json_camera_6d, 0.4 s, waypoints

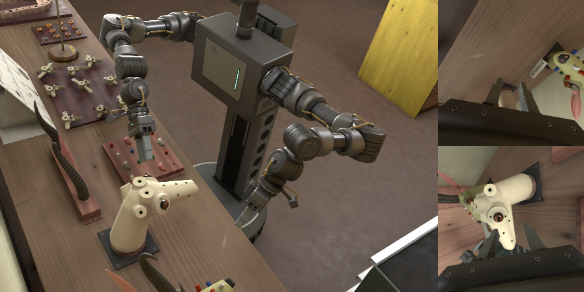R -227 35 1295, 18 98 -7, -48 14 87, 51. L 64 211 1192, -54 76 35, -30 21 -93, 34. Base. Camera 1162, 13 -72 -68
{"right": {"position": [-0.227, 0.035, 1.295], "rotation": [-0.862, 0.121, -0.493, -0.476, 0.143, 0.868], "gripper": 0.051}, "left": {"position": [0.064, 0.211, 1.192], "rotation": [0.784, 0.609, -0.115, -0.299, 0.209, -0.931], "gripper": 0.034}, "base": [0.000, 0.000, 0.000]}

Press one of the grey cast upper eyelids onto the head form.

{"right": {"position": [-0.294, 0.013, 1.417], "rotation": [-0.837, 0.215, -0.503, -0.547, -0.346, 0.763], "gripper": 0.052}, "left": {"position": [0.064, 0.211, 1.192], "rotation": [0.785, 0.609, -0.115, -0.299, 0.209, -0.931], "gripper": 0.034}, "base": [0.000, 0.000, 0.000]}
